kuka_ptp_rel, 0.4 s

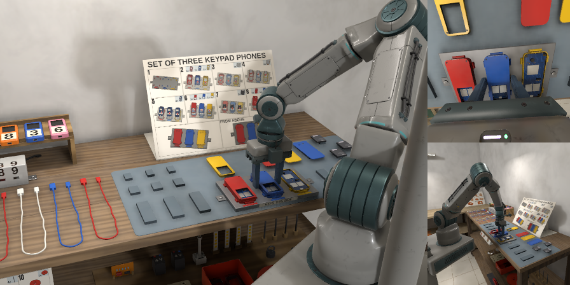R joints -99 -47 -117 127 -63 48 53, 397 -202 29, 0 -1 -100, -47 -88 1, 53. Torso joints 530. Base. Camera -242 778 716, 58 -68 -44, -76 -65 2

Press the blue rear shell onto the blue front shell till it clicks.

PTP_REL {A1 1.23, A2 1.07, A3 1.99, A4 -0.25, A5 2.11, A6 1.13, A7 -1.45}
GRIP(13.5)
